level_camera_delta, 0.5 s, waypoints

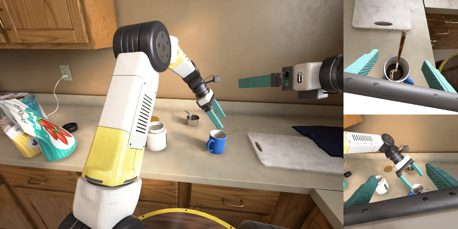R 242 110 415, -32 32 89, 94 0 34, 110. L 224 347 621, 57 79 -23, -37 0 -93, 100. Camera 518, 0 45 89, 100 0 0

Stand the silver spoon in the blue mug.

R500500500500500500500 L478423508500500500510
